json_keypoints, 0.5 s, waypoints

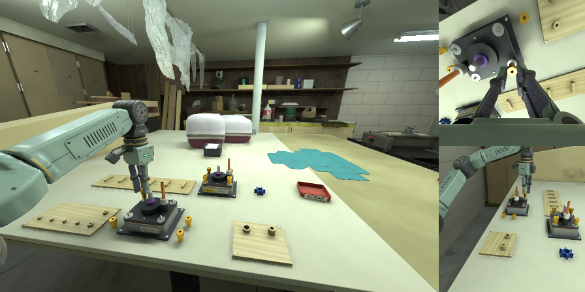R 743 41 100, 0 0 -100, 79 62 0, 18. Base. Camera 243 -35 370, 89 -36 -28, -37 -93 0
{"arm": {"points": [742.5, 40.8, 220.0, 728.1, 29.4, 99.9, 757.5, 52.6, 100.0]}, "base": [0.0, 0.0, 0.000]}

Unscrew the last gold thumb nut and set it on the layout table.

{"arm": {"points": [745.5, 46.1, 241.3, 732.3, 37.6, 121.3, 759.5, 54.5, 121.4]}, "base": [-0.4, 0.3, 0.000]}
